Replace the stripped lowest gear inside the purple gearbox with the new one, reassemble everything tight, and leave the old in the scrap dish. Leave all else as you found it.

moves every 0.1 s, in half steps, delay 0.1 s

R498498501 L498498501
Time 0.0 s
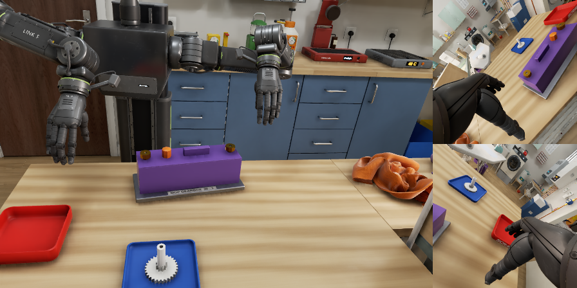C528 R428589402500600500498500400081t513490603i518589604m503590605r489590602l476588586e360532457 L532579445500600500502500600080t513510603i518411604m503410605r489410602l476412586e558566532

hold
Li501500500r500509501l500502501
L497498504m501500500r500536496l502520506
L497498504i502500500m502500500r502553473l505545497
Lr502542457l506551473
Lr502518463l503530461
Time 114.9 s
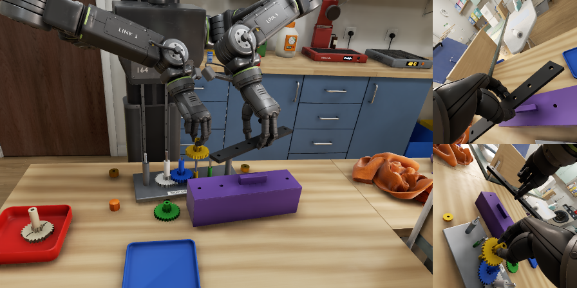C528 R493588420500600500567500426006t512530604i520549605m505549605r491535547l482535543e407518422 L524576400500600500433500574023t512479605i519443605m505443605r491464547l482465543e551508476

R496518505
R497518504
hold
R499506503
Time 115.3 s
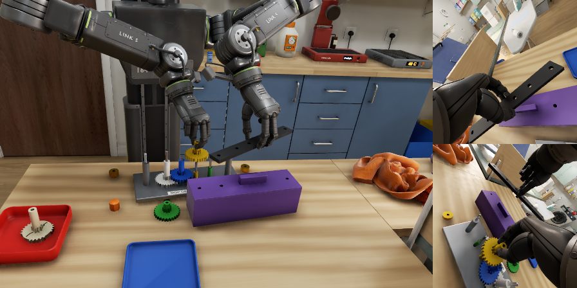C528 R493590420501600498567498426006t512530604i520549605m505549605r491535547l482535543e408519421 L524576400500600500433500574023t512479605i519443605m505443605r491464547l482465543e551508476

hold
hold
hold
R499520503 Li500509497
R499540503
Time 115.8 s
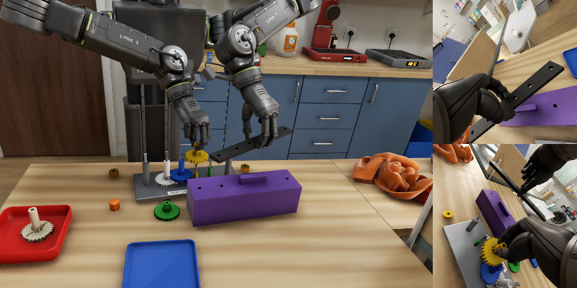C528 R493591420501600498567498426006t512530604i520549605m505549605r491535547l482535543e408520421 L524576400500600500433500574023t512479605i519443605m505443605r491464547l482465543e551508476

R498554501t502514495i498491497r500501500
R498552501t501510497i498493498m500495498e515530494
R498538501t500504499i499498499m500498499e511522496
R499522503t500499500i500501500m500501500r500499500
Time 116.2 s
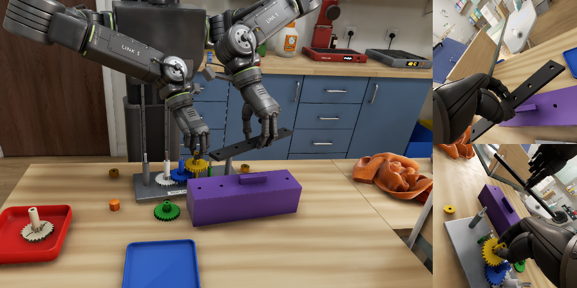C528 R493599420501600498567498426006t512530604i520548605m505549605r492536547l482535543e409525420 L524576400500600500433500574023t512478605i520443605m506443605r491464547l482465543e551508476

Rt500499500i500501500
Rt500499500i500502500m500502500
Rt500498500i500502500m500502500
Rt500495500i500506500m500506500r500500501l500499501
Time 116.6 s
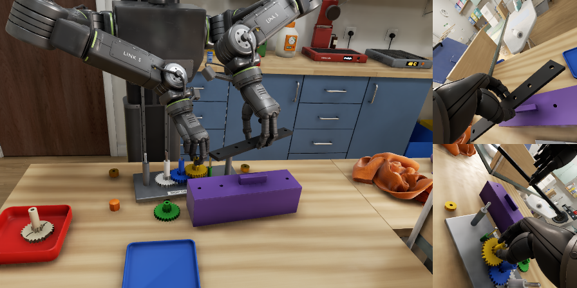C528 R493602420501600498567498426010t512528605i520550606m505551605r492535547l482535543e410526419 L524576400500600500433500574023t512478605i520443605m506443605r491464547l482465543e551508476

Rt501493500i500507500m500507500r500498502l500500502
Rr500499505l500499503
Rm501502500
R498498501t500499500l501498504
